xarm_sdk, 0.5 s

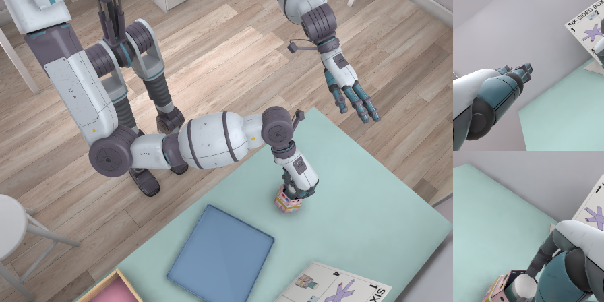R 719 81 915, 0 0 -100, 100 -5 0, 19, tips 22 32 153, 23 85 155, 9 56 79. L 638 330 1025, 33 -5 -94, -93 13 -33, 35, tips 72 -128 92, 38 -177 119, 6 -190 126. Base. Camera 853 -400 1932, -31 35 -88, 68 73 6
right.set_servo_cartesian([719.1, 80.9, 915.3, -179.8, 0.2, 87.0])
right.set_gripper_position(133)
right.move_thumb(21.6, 31.6, 153.2)
right.move_index(22.6, 85.3, 154.7)
right.move_middle(8.7, 56.0, 78.6)
left.set_servo_cartesian([637.8, 329.8, 1025.4, -160.5, 0.0, -97.8])
left.set_gripper_position(253)
left.move_thumb(72.1, -127.7, 92.0)
left.move_index(37.8, -177.1, 119.0)
left.move_middle(5.9, -190.0, 125.8)
base.move(0.0, 0.0, 0.0)

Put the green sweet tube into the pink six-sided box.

right.set_servo_cartesian([719.8, 80.8, 915.3, -179.9, 0.2, 87.0])
right.set_gripper_position(24)
right.move_thumb(22.4, 37.5, 151.9)
right.move_index(23.5, 79.4, 153.5)
right.move_middle(8.8, 56.1, 78.5)
left.set_servo_cartesian([638.3, 330.0, 1026.3, -160.4, 0.0, -97.8])
left.set_gripper_position(252)
left.move_thumb(72.0, -127.7, 92.1)
base.move(0.1, 0.0, 0.0)
